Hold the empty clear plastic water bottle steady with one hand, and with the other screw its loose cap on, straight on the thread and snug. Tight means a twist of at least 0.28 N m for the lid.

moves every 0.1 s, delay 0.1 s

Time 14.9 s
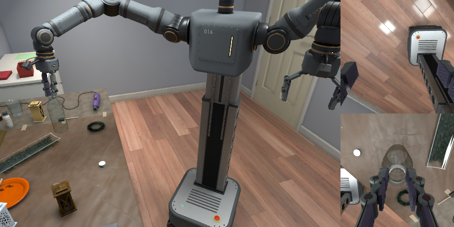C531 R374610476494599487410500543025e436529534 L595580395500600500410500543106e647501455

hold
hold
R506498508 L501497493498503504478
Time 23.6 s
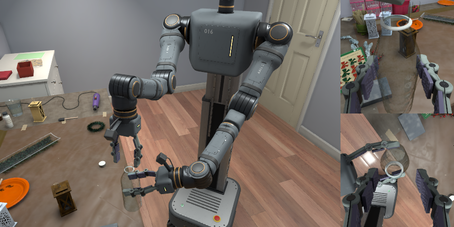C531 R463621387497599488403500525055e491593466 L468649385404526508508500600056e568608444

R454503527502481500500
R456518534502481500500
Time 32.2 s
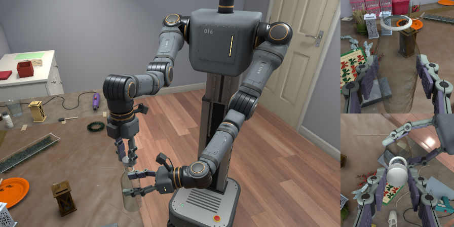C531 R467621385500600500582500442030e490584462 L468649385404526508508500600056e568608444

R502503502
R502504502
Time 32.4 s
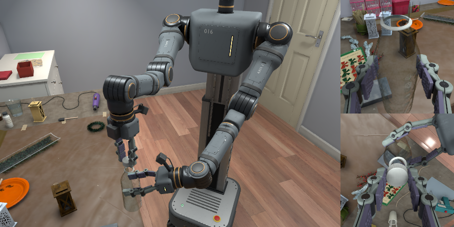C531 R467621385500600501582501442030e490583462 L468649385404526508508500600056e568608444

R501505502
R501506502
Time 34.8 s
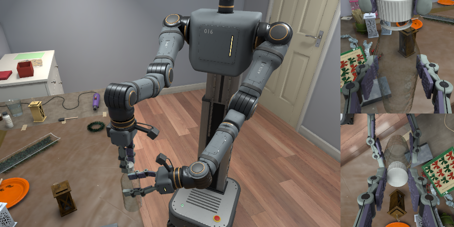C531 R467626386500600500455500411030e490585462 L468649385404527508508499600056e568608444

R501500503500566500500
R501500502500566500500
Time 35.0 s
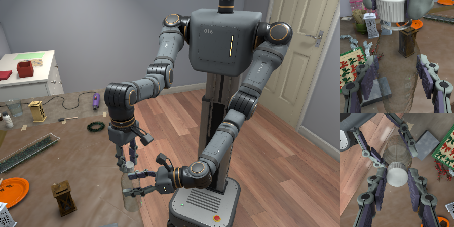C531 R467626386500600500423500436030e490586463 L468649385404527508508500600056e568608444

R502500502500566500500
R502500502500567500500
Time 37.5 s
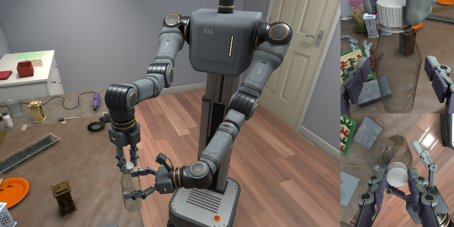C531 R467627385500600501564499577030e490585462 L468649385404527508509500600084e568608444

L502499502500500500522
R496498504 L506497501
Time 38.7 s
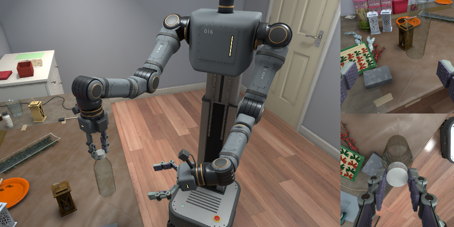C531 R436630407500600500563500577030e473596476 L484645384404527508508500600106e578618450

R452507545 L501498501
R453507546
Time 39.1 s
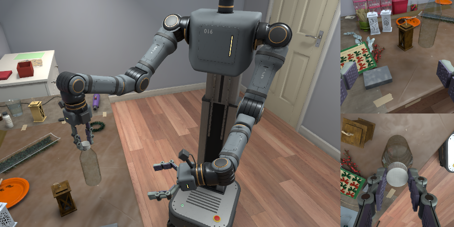C531 R418633423500600500563500577030e462600488 L484644384404527508509500600106e579618450

R456507548
R457507549 L502499501
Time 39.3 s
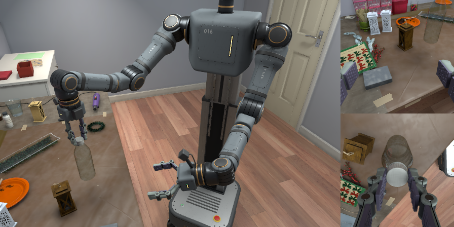C531 R410634431500600500563500577030e457600494 L484644384404527508509500600106e578618450

R457507550
R458506550
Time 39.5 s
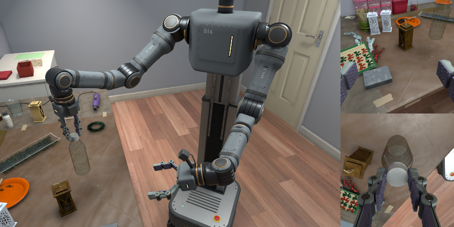C531 R402636440500600500563500577030e452599501 L484645384404527508509500600106e579618450

R459506550
R461507550
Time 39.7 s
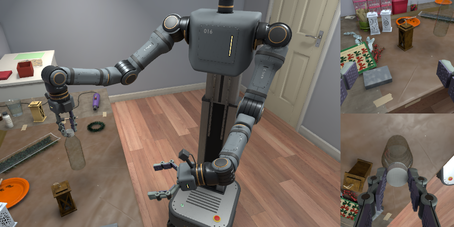C531 R394637449500600500563499577030e448598508 L484645384404527508509500600106e579618450

R462508550
R466509546
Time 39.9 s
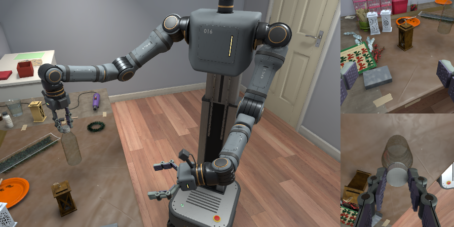C531 R387639458500600500564499577030e445596514 L484645384404527508509500600106e579618450

R469509541
R475511534
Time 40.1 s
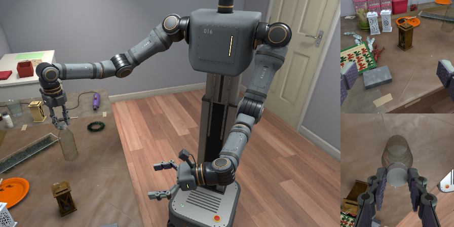C531 R381641466501600500564499577030e443594518 L484644384404527508509500600106e579618450

R479512529
R485514522
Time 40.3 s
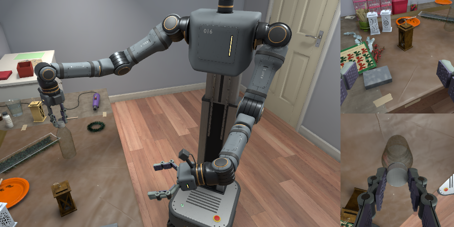C531 R376643471501600500564499577030e441593520 L484645384404527508509500600106e579618450

R489515516
R494515510
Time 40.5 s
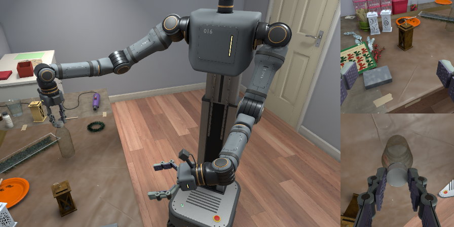C531 R374646474500600500564499577030e441592521 L484645384404527508509500600106e579618450

R498514505
R501511502
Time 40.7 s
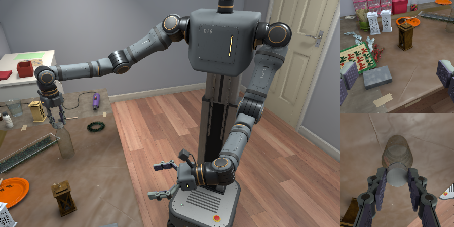C531 R373649475500600500564500577030e441592520 L484645384404527508509500600106e579618450

R502508501
R502505501
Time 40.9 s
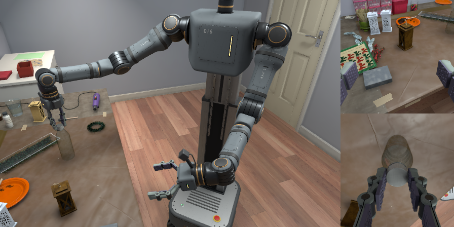C531 R373651476500600501564499577030e441593520 L484645384404527508509500600106e579618450

R502503500
hold
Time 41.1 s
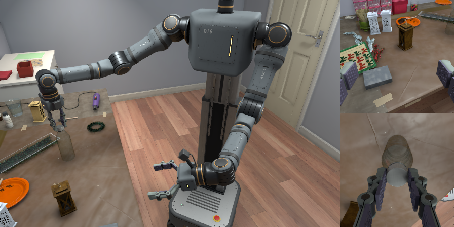C531 R373652476500600501564500577030e442593520 L484644384404527508509500600106e579618450

R502500501499500500525 L501499501
R502500501
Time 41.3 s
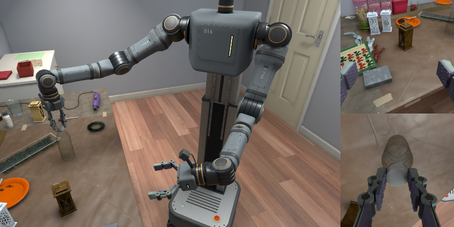C531 R373652475500600500563500577030e442593519 L485644384404527508509500600106e579618450

hold
hold
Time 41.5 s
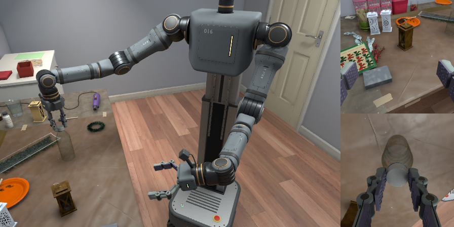C531 R373652475500600500563500577041e442593520 L484645384404527508509500600106e579618450

hold
hold
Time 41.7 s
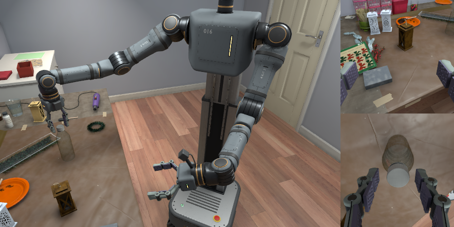C531 R373652475500600500563500577055e442593520 L484645384404527508509500600106e579618450

R502497501500500500540
R502491501500500500540
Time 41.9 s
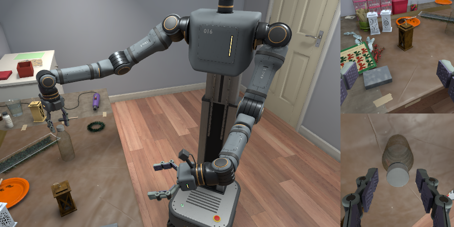C531 R373652475500600500563500577060e442593520 L484645384404527508509500600106e579618450

R502483501500500500540
R502469501500500500535
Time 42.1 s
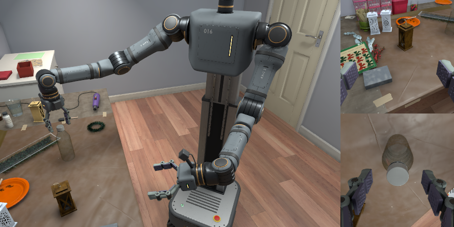C531 R373650475500600500564500577084e441593520 L484645384404527508509500600106e579618450

R502458501
R502457501
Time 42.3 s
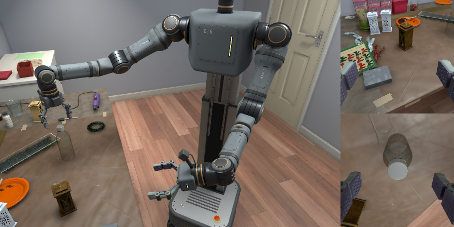C531 R373643475500600500563500577106e440591522 L484645384404527508509500600106e579618450

R502466501
R502480501
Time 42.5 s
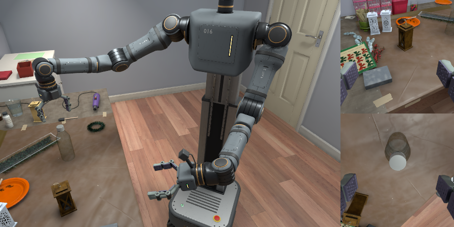C531 R373637475500600500563500577106e439589522 L484644384404527508509500600106e579618450

hold
hold
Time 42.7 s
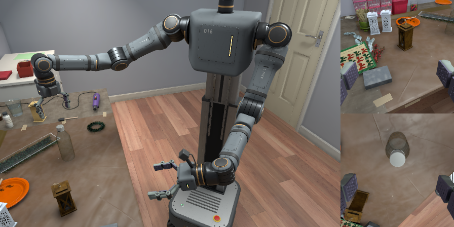C531 R373635475500600500563500577106e439589522 L484645384404527508509500600106e579618450

hold
hold
hold
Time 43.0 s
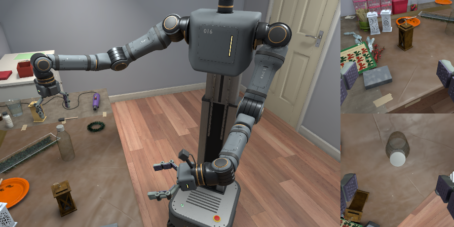C531 R373635475500600500563500577106e439589522 L484645384404527508509500600106e579618450

hold
R503498500 L502499500
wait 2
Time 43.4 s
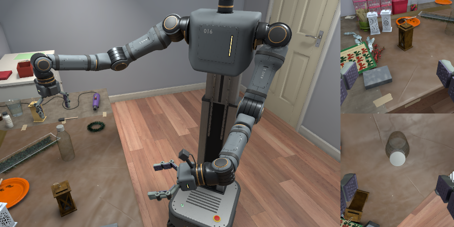C531 R373635475500600500563500577106e439589522 L484645384404527508509500600106e579618450

hold
hold
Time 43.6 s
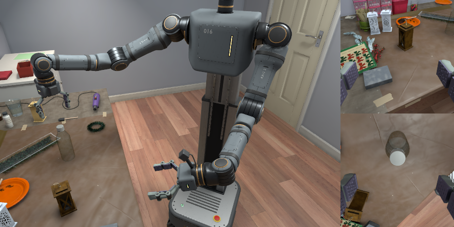C531 R373635475500600500563500577106e439589522 L485645384404527508509500600106e579618450

hold
hold
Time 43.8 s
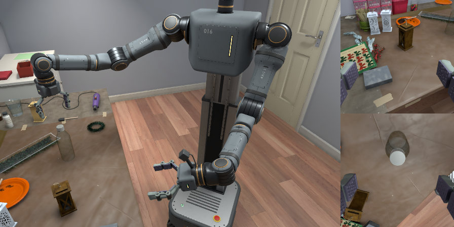C531 R373635475500600500563500577106e439589522 L485645384404527508509500600106e579618450

hold
hold
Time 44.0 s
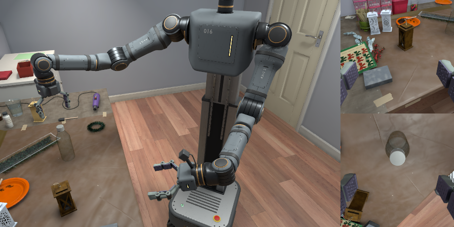C531 R373635475500600500563500577106e439589522 L485645384404527508509500600106e579618450

hold
hold
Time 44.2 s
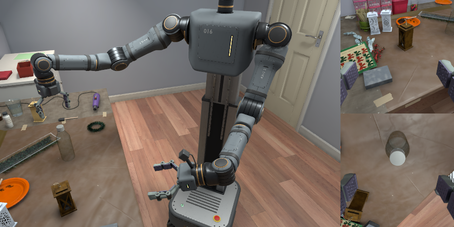C531 R373635475500600500563500577106e439589522 L485645384404527508509500600106e579618450

done
